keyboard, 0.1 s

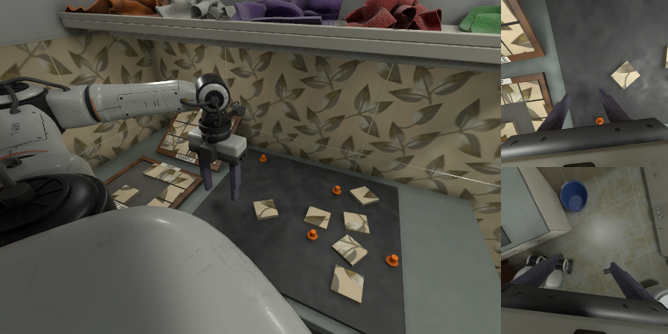R 477 257 -170, 0 100 0, 56 0 -83, 128. L -77 414 432, -1 100 0, 90 1 -44, 70. Base. Head 56 38. Camera 476, 0 62 79, 100 0 0

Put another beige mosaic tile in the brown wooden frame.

L> d22 s4
